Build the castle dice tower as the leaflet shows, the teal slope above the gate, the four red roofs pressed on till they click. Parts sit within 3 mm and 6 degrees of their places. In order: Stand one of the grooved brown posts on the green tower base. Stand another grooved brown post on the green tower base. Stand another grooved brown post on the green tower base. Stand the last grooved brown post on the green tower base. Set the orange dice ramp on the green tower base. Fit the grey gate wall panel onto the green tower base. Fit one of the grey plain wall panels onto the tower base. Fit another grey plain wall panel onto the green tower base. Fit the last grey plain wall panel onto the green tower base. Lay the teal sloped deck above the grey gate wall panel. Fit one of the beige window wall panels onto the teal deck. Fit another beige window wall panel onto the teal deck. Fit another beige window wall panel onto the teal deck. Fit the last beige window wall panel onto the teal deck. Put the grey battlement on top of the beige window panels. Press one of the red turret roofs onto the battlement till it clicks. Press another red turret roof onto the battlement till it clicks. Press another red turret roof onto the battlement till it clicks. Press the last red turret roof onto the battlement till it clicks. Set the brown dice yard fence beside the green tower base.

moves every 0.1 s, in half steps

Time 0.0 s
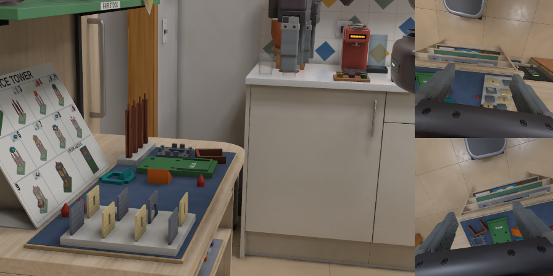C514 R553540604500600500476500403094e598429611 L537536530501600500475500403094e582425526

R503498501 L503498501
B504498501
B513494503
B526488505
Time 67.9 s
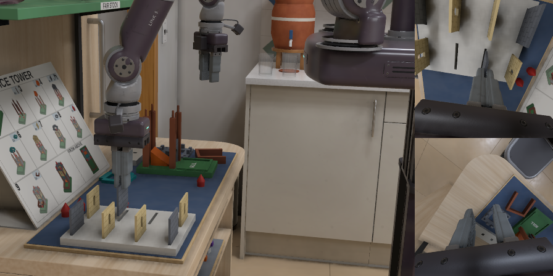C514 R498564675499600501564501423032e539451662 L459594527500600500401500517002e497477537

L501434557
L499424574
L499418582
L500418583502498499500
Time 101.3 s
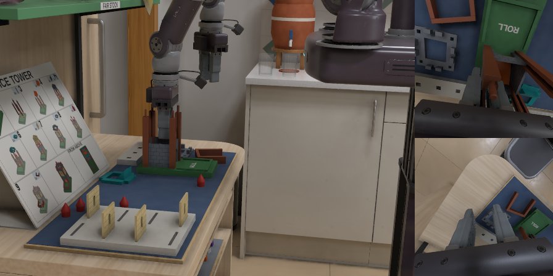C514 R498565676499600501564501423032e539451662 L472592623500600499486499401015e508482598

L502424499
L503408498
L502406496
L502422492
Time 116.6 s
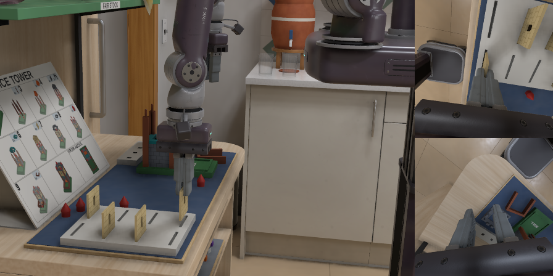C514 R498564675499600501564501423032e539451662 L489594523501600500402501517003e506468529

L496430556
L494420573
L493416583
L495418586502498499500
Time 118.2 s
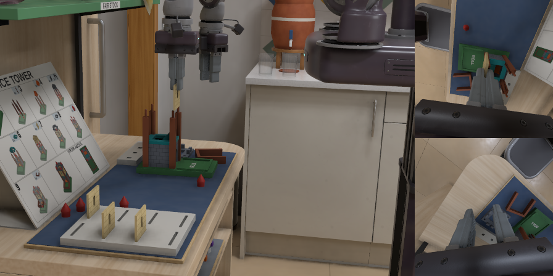C514 R499564676499600501564501423032e539451662 L480559603500600499401501515003e519447581

L495500568
L497510539
L500510516
L502504503500498500500
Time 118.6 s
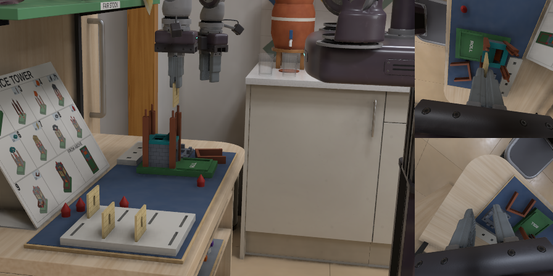C514 R499564676499600501564501423032e539451662 L480560613501600500401501515003e518451587

hold
L502498499500500500500
L502500499
L502502499
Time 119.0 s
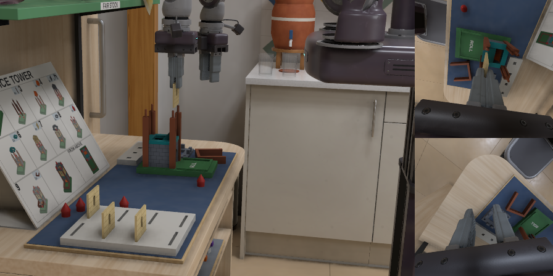C514 R499564676499600501564501423032e539451662 L480560613501600500401501514003e518451587

L501506497
L501508497
L502508499
L502508499
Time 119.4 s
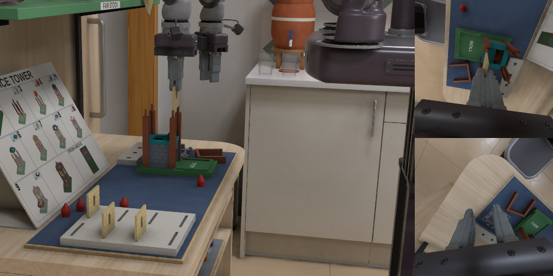C514 R498564676499600501564501423032e539451662 L479562613501600500401501514003e518452588

L502508499
L502508499
L502508499
L502508496
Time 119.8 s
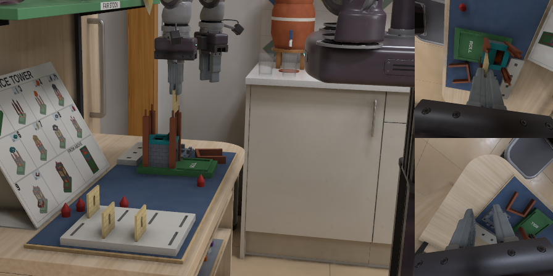C514 R499564676499600501564501423032e539451662 L479564613501600500401501514003e517453588

L502508496
L502510499
L502510499
L502508499
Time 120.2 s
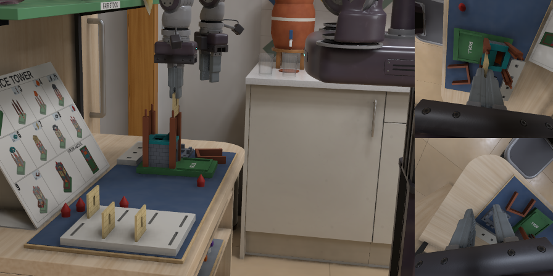C514 R499564676499600501564501423032e539451662 L479567613501600500401501514003e516455589

L502506499
L502504499
hold
hold
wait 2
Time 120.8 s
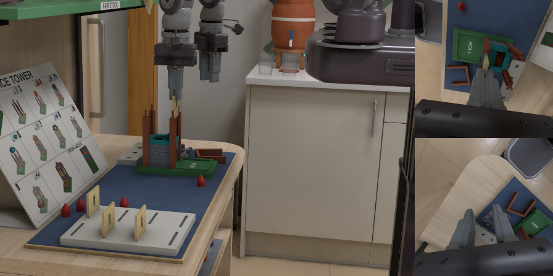C514 R499564676499600501564501423032e539451662 L479568613501600500401501514003e516456589

L502514496
L502532496
L502548499
L500552500
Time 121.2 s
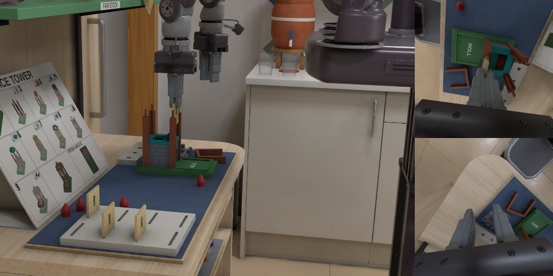C514 R499564676499600501564501423032e539451662 L480572613501600500401501514003e514460590

L502544499
L503528498
L503512498
hold
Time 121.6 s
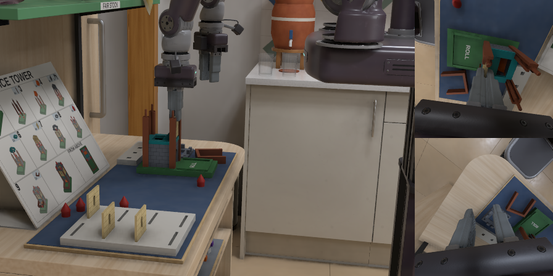C514 R498564676499600501564501423032e539451662 L479580613501600500401501514003e512465592

hold
hold
L501498497500500500513
hold
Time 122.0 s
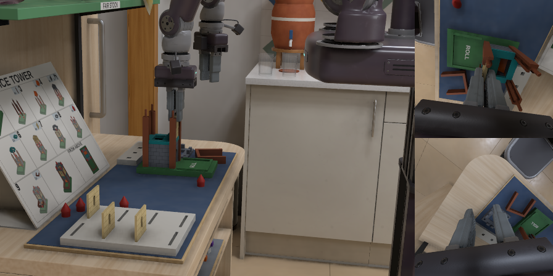C514 R499564676499600501564501423032e539451662 L479581613501600500401501514016e512465592

L502498499
hold
hold
hold
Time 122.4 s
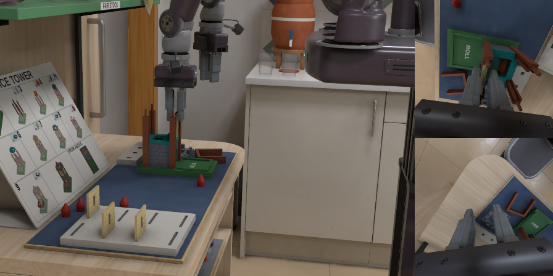C514 R499564676499600501564501423032e539451662 L480580613501600500401501514016e512465592

hold
L501480497
L501460497
L500448493
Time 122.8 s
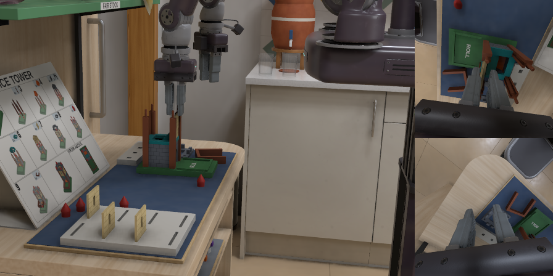C514 R498564676499600501564501423032e539451662 L479575613500600500401500514016e513462591

L499450482
L490468459
L481488432500500500508
L473500407
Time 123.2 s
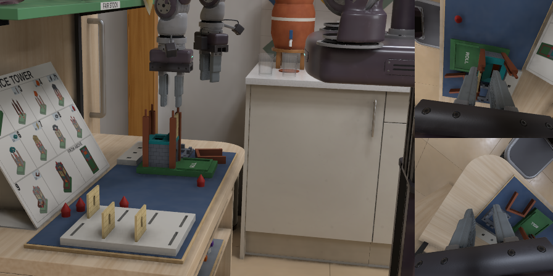C514 R499564676499600501564501423032e539451662 L477570603500600500401500514024e513456585

L470502393
L469502384500502500500
L469500384
L469500384498502501500
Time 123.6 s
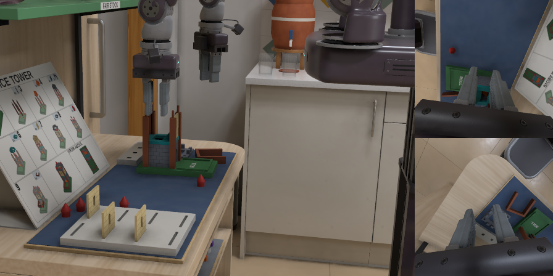C514 R498564676499600501564501423032e539451662 L470571583501600501401501515024e508456571

L468502386
L464508387
L461514389497502499500
L455524392
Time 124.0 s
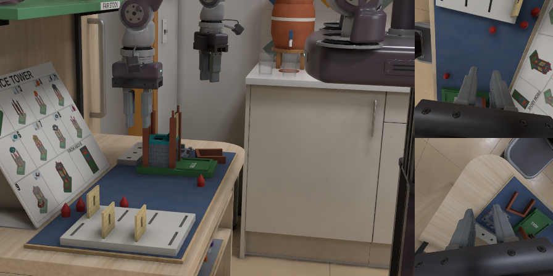C514 R499564676499600501564501423032e539451662 L462573557502600501401501516024e504459557

L452534398
L447546406
L446552411498502501500
L445554418
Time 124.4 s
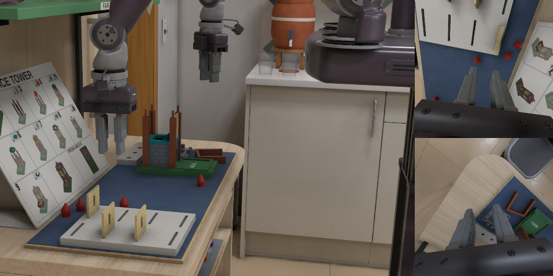C514 R498564675499600501564501423032e539451662 L451583538502600501402502517024e497471545

L452552426
L468546449
L482538473
L492522491
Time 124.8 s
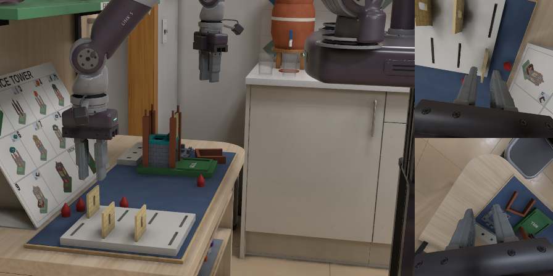C514 R498564675499600501564501423032e539451662 L444591529502600501402502517024e493485539

hold
hold
hold
L503498501
hold
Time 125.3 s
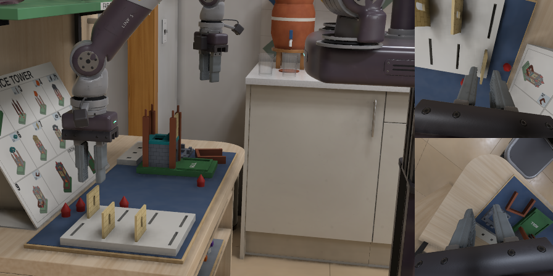C514 R498564675499600501564501423032e539451662 L444592529502600500402501517024e493487539

L503508501498502501500
L504524502
L504534502499500503500
L503534501
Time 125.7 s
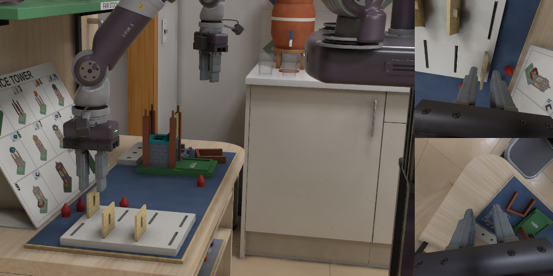C514 R498564675499600501564501423032e539451662 L444598529500600500402501518024e492490539

L503526501
hold
hold
hold
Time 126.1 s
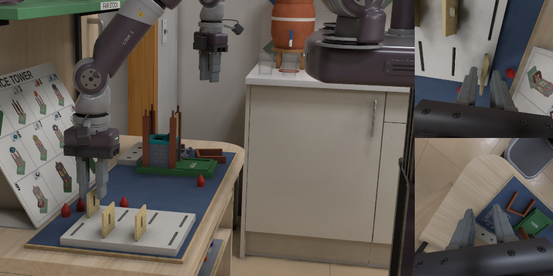C514 R498564675499600501564501423032e539451662 L444600529500600500402500518024e492493539

L503498501500500500476
hold
hold
hold
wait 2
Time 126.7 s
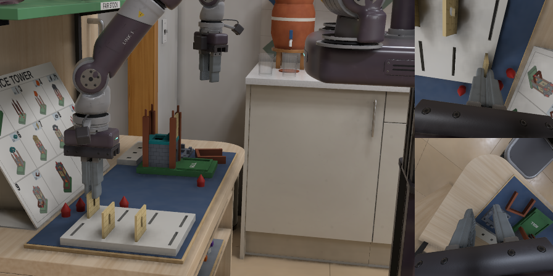C514 R498564675499600501564501423032e539451662 L444600529500600500402500518003e492493539

L503480501
L504464502
L510460513
L519466528
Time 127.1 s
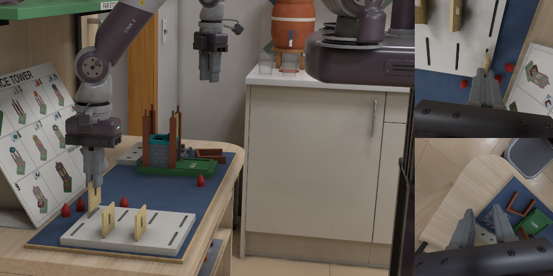C514 R498564675499600501564501423032e539451662 L445595531500600500402500518003e493487539

L531468554
L543466574
L550464586500498500500
L550462594
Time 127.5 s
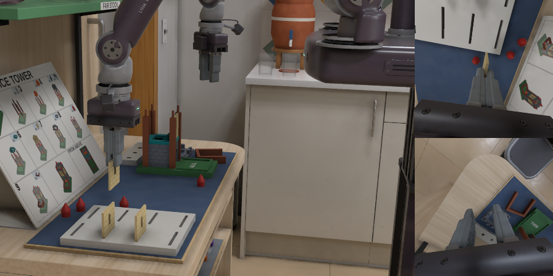C514 R498564675499600501564501423032e539451662 L454588546499600499401500517003e496476548

L546462598
L540462600
L532462602
L526460605502498499500
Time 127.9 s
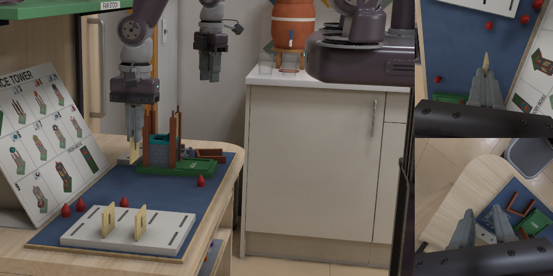C514 R498564676499600501564501423032e539451662 L461580566499600499401500517003e500466561

L523460607
L523460607
L523460607
L522458605502498499500
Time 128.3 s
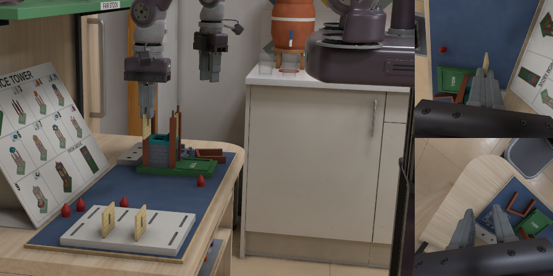C514 R499564676499600501564501423032e539451662 L466572588499600498401500516003e506460573

L520458606
L519458605
L514460599
L505460588
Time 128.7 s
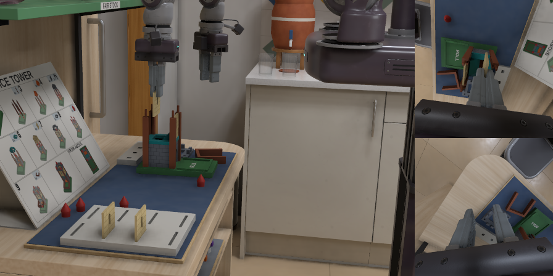C514 R499564676499600501564501423032e539451662 L469564609500600498401500515003e512457584

L489464560502498499500
L475470533
L474488511
L479502500
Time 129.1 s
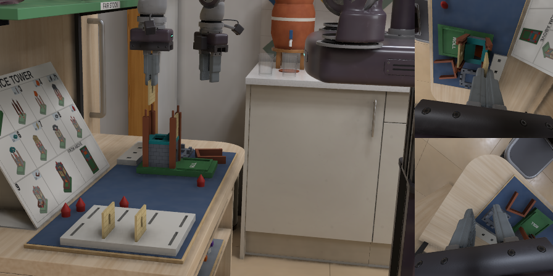C514 R498564676499600501564501423032e539451662 L464560615500600499401501514003e511458588

L490506499
hold
hold
hold
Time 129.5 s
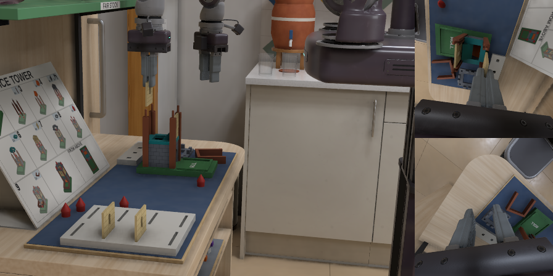C514 R499564676499600501564501423032e539451662 L463560616500600499401500514003e511460588

hold
L501502497
L501504497
L502506499
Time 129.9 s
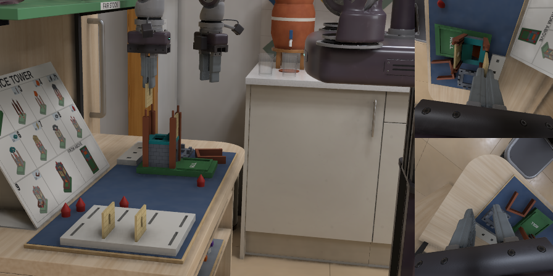C514 R498564676499600501564501423032e539451662 L463561615500600499401500514003e510460588

L503508498
L503508498
L503508498
L502508499
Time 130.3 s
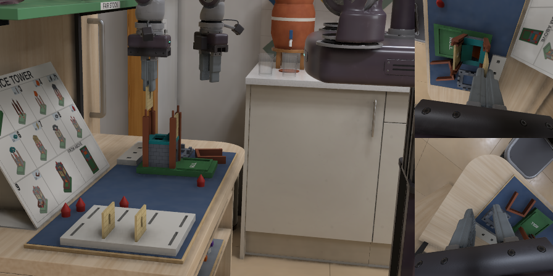C514 R499564676499600501564501423032e539451662 L463563615500600499401500514003e510461588

L501510497
L501510497
L502508499
L502508499
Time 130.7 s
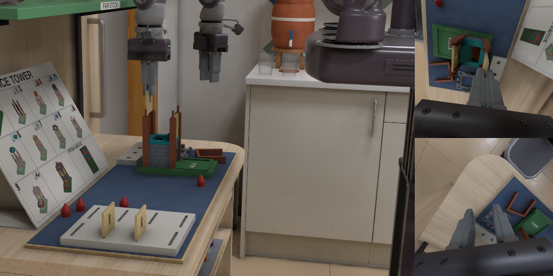C514 R498564676499600501564501423032e539451662 L463566616500600499401500514003e509463589

L502508499
L502508499
L502508499
hold
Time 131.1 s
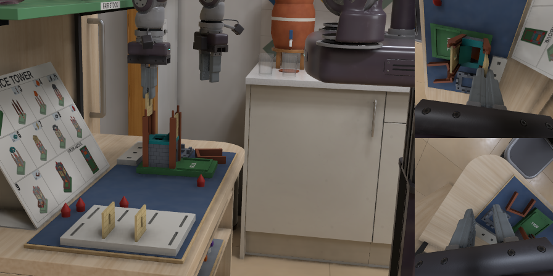C514 R499564676499600501564501423032e539451662 L463568616500600499401500514003e509464589

L502500496
hold
hold
L502514499
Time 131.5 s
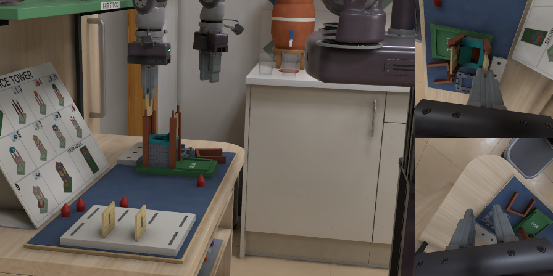C514 R499564676499600501564501423032e539451662 L463568615500600499401500514003e509464589

L502532499
L502548499
L502552499
L503544498
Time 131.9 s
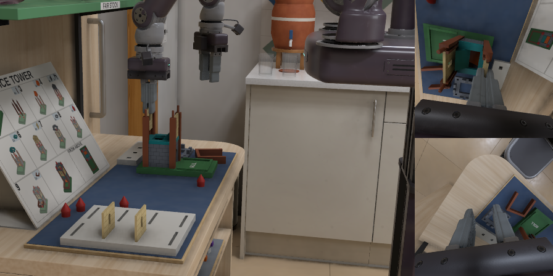C514 R498564676499600501564501423032e539451662 L463578616500600499401501514003e506471591

L503528498
L501512497
hold
hold
hold
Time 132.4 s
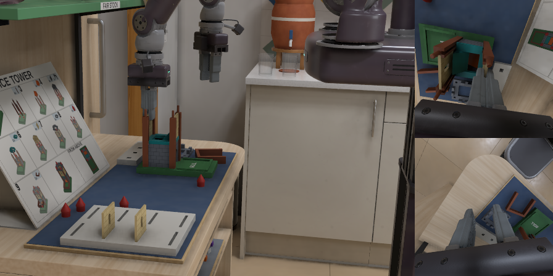C514 R499564676499600501564501423032e539451662 L463581615500600499401500514003e505473591

L503498498500500500513
hold
hold
L502498499
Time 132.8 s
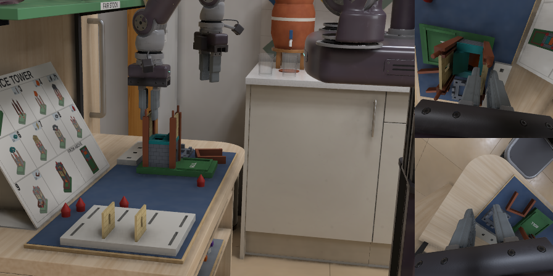C514 R499564676499600501564501423032e539451662 L463581615500600499401500514016e506473591

hold
hold
L502480499
L501462497
L501450495
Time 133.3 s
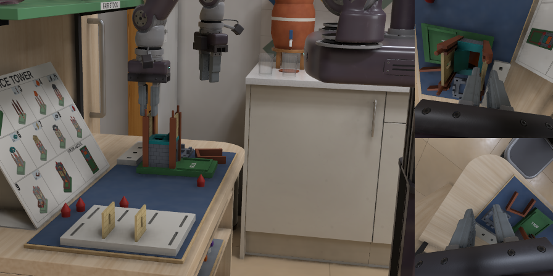C514 R498564676499600501564501423032e539451662 L463577616500600499401500514016e506471591

L503452485
L501466462
L498484437500500500508
L494496411
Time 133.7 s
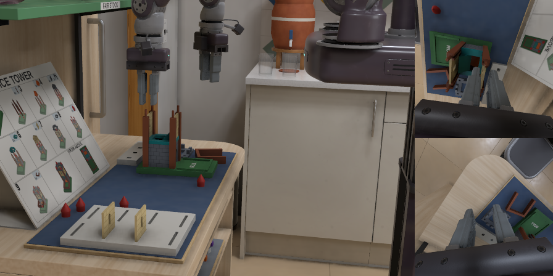C514 R499564676499600501564501423032e539451662 L463570609500600499401500514018e507464586

L494500395
L495500387
L494500386499502498500
L494500386
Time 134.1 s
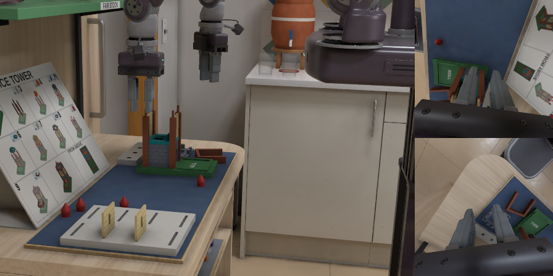C514 R498564676499600501564501423032e539451662 L461571586500600500401500515024e505460573

L494500386
L495500385498500501500
L495502385
L494500386
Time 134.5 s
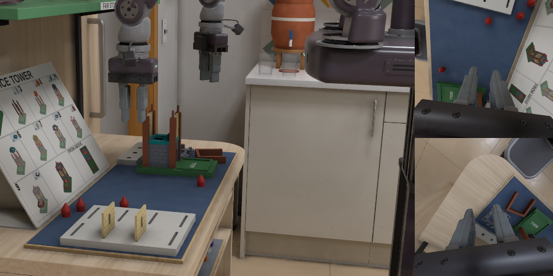C514 R498564676499600501564501423032e539451662 L460571563500600500401500515024e504459559

L494502386498502501500
L493508388
L493516388
L494526390
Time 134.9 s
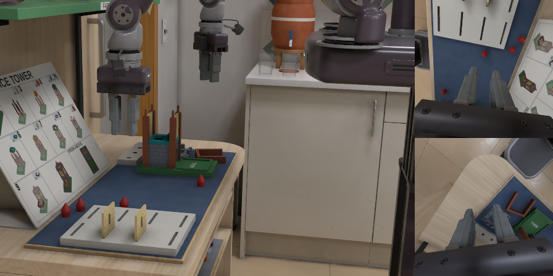C514 R499564676499600501564501423032e539451662 L458572543500600500401500516024e502462545

L496536394
L495544396498502501500
L495550401
L495552408
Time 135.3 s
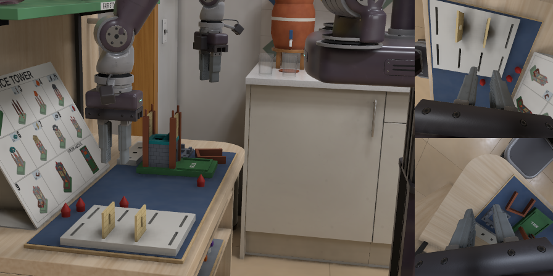C514 R498564675499600501564501423032e539451662 L456582518500600500401500517024e500472532

L497550419
L497544444
L499536470
L499520491
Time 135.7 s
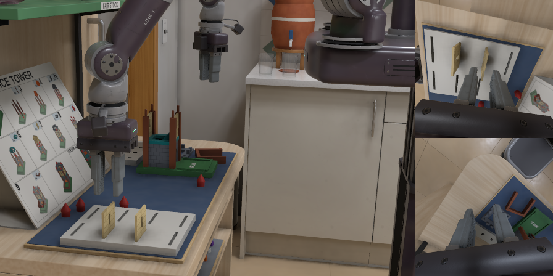C514 R498564675499600501564501423032e539451662 L456591506500600500401500517024e499482524

hold
hold
L503498501
L503502501
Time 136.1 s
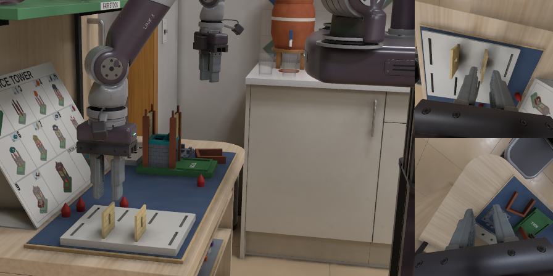C514 R498564675499600501564501423032e539451662 L455592506500600500401500517024e499483524

L503516501500502500500
L501530502502502499500
L501536502
L501530502500500500500
